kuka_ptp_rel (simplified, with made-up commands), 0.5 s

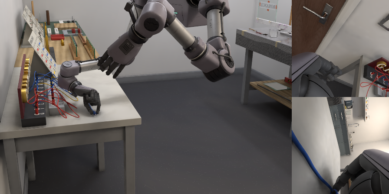R joints 11 9 78 74 -109 -147, 393 -134 14, 23 70 -68, -81 52 26, 0, tips 13 38 124, 22 60 126, 5 44 68, -12 41 60, -27 38 55. L joints 29 38 112 84 -100 69, 498 249 368, -33 -83 -46, -84 3 55, 96, tips 15 12 123, 26 -105 124, 5 -106 125, -16 -106 122, -40 -102 103. Torso joints 586. Base. Camera 1106 1292 648, -54 -77 -34, -82 58 0

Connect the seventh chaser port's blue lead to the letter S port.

R: PTP_REL {A1 -3.07, A2 1.61, A3 10.63, A4 1.93, A5 -0.28, A6 9.15}
R: GRIP(0.1)
R: SET_thumb({thumb_x 0.7, thumb_y 2.0, thumb_z -0.9})
R: SET_index({index_x -0.1, index_y -0.8, index_z -0.1})
R: SET_middle({middle_x 0.0, middle_y 0.5, middle_z -1.6})
R: SET_ring({ring_x -0.2, ring_y 0.7, ring_z -1.0})
R: SET_little({little_x 0.0, little_y 1.0, little_z -1.6})
L: PTP_REL {A1 -0.03, A2 -0.15, A3 0.02, A4 -0.12, A5 -0.01, A6 0.01}
